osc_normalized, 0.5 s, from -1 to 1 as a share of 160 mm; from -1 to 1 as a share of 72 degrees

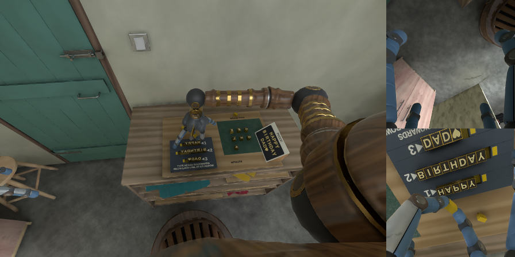R 560 -166 95, 0 -1 -100, 95 31 0, 18, tips 0 -18 180, 132 0 168, 0 19 180, -132 0 169. L 365 555 300, 0 0 -100, 0 -100 0, 195, tips 0 110 179, 110 0 179, 0 -110 179, -110 0 179. Base. Head -16 55. Camera 104 -18 847, 55 -16 -82, -28 -96 0

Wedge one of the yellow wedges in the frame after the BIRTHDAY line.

[-0.240, 0.549, -0.035, 0.001, 0.001, -0.273, 0.97, 0.000, 0.000, 0.000, 0.000, 0.000, 0.000, 0.000, 0.000, 0.000, 0.000, 0.000, 0.000, 0.000, 0.000, 0.000, 0.000, 0.000, 0.000, -1.00, 0.000, 0.000, 0.000, 0.000, 0.000, 0.000, 0.000, 0.000, 0.000, 0.000, 0.000, 0.000, 0.000, 0.000, 0.000, 0.000, 0.000]
